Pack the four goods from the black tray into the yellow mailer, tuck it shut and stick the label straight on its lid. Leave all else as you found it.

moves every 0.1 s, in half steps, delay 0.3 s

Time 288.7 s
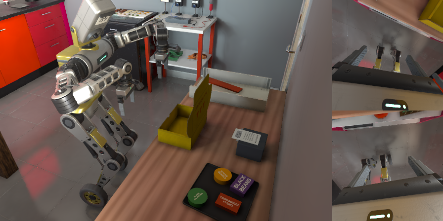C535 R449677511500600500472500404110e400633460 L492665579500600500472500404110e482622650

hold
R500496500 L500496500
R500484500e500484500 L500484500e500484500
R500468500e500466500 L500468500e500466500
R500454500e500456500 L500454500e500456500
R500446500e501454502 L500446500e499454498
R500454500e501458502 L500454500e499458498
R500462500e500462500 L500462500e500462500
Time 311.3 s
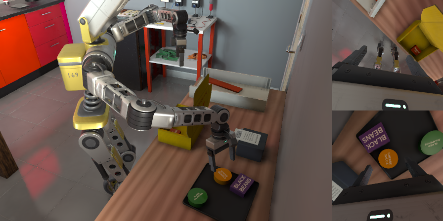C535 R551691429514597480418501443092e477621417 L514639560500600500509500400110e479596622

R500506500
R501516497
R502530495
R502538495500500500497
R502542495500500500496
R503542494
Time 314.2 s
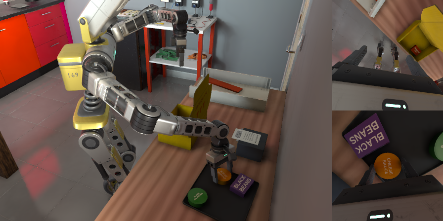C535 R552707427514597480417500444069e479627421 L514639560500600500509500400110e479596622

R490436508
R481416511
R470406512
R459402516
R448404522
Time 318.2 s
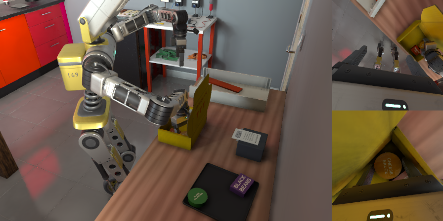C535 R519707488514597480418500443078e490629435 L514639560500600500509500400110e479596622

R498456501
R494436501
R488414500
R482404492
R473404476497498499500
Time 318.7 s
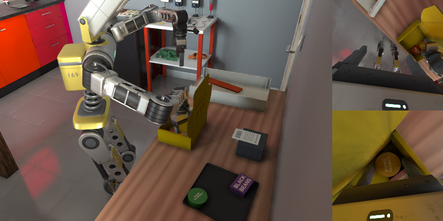C535 R519700488514597480418500443078e490625433 L514639560500600500509500400110e479596622

R464408460497496499500
R462412448496494497500
R465416437496494497504
R475418429495494498500
R488422424495494498505
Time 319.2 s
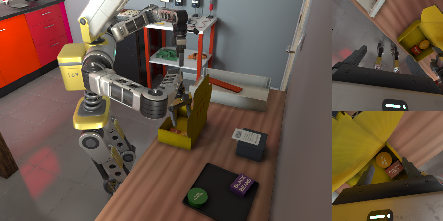C535 R512675482516597479419501441078e483614423 L514639560500600500509500400110e479596622

R506430419494494497500
R523440414494494497505
R546454413495494496500
R563470415495494496505
R575490420493494495500e481500490
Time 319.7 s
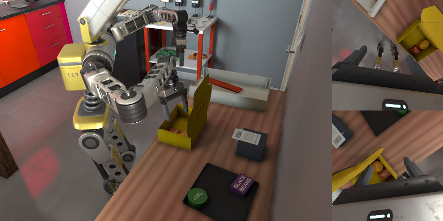C535 R509654462521595476423501436092e466609409 L514639560500600500509500400110e479596622

R583504427493494495504e497496499
R589520433494494494500
R590534439495494496505
R586548446495494496500
R586558453494494494500
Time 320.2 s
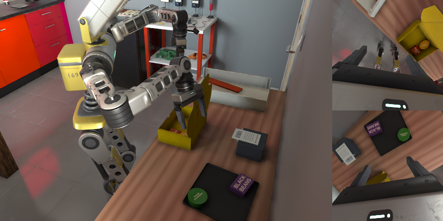C535 R527650441525593473427501432101e461609407 L514638560500600500509500400110e479596622

R580570458494494494500
R575578463494494494500
R568586467495494496500
R564592471495494496500
R557592475497494495500
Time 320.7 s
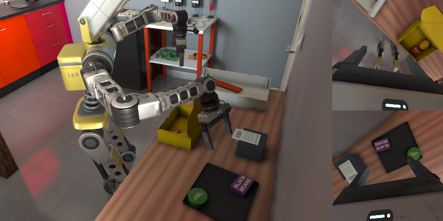C535 R550664427530591471430500428106e469613411 L514639560500600500509500400110e479596622

R550584479497496495500
R536566487498496496500
R524546494496496497500
R512524498
hold
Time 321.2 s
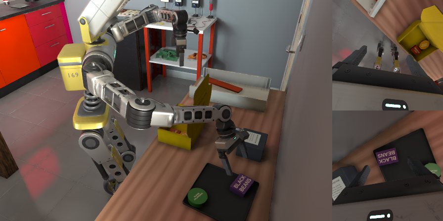C535 R565687419534589469433500426106e479621419 L514639560500600501509500400110e479596622

R499502503
R499502503
hold
hold
R502508499
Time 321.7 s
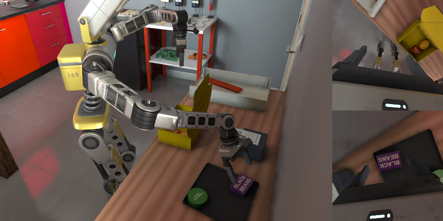C535 R567691419535588469434500425106e480622420 L514639560500600500509500400110e479596622

R501516497
R503528496
R506536494
R506542494
R506542494502500499497
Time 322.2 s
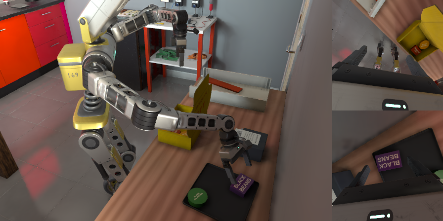C535 R567695418535588469434500425106e481624421 L514639560500600500509500400110e479596622

R506536494502500499496
R506528494500500500500
R505520497500500500497
R504512498
hold
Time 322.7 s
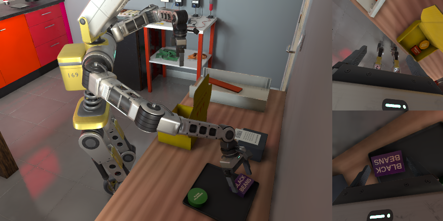C535 R569705416535588469434500425102e483629425 L514639560500600500509500400110e479596622

hold
R500500500500500500497
hold
R500500500500500500497
hold
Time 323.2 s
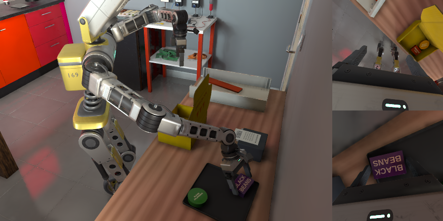C535 R569706416536588469434500425096e484630426 L514639560500600500509500400110e479596622

R500500500498500501497
hold
R500500500500500500497
hold
R500500500500500500497
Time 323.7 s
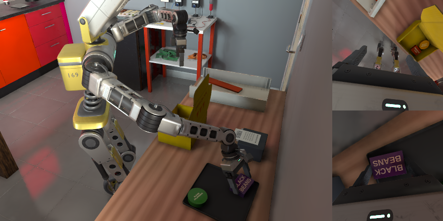C535 R569706416535588469434500425090e484630426 L514639560500600500509500400110e479596622

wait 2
R498492501500500500496
R496482505500500500509
R493460508
R489438513500498500500
R486418519e479454470
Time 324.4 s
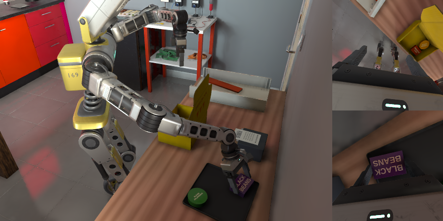C535 R569705416535588469434499425087e483629425 L514639560500600500509500400110e479596622

R482406526503496501500
R480400534502494504500
R478400539502494504500
R477402545502494504500
R474404548502494504500
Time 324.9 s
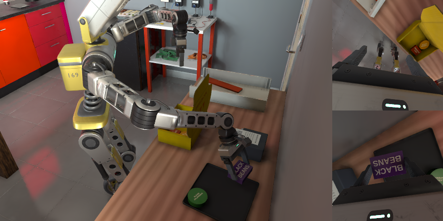C535 R565686421536589470436500423087e478618418 L514639560500600500509500400110e479596622

R470408553504494503500
R466412555504492503500
R462416560502492504500
R458420564502494504500
R452426570504494503500
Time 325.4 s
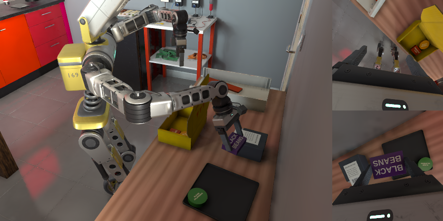C535 R558660434535590474441500419087e474610415 L514639560500600500509500400110e479596622

R448430572504494503500e501468506
R447436575503492501500
R444442577503492501500
R440448578503494501500
R440454581503494501500
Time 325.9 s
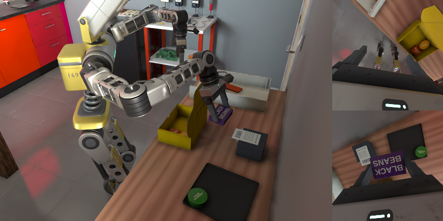C535 R546640452535591478446501416087e474603416 L514639560500600501509501400110e479596622

R439462584501494502500
R438474587501494502500
R440490590502494499500e522462536
R445506590502494499500e522458540
R456530586499494498500e531472547
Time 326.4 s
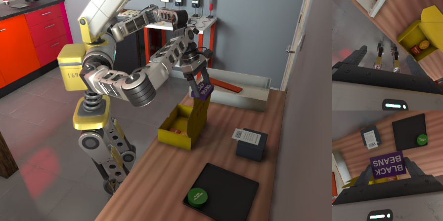C535 R529628473536591482451502413087e479596422 L514639560500600501509500400110e479596622

R471554580499494498500
R489574568499496498500
R501586556499498498500
R511594544499498498500
R519598538498498496500
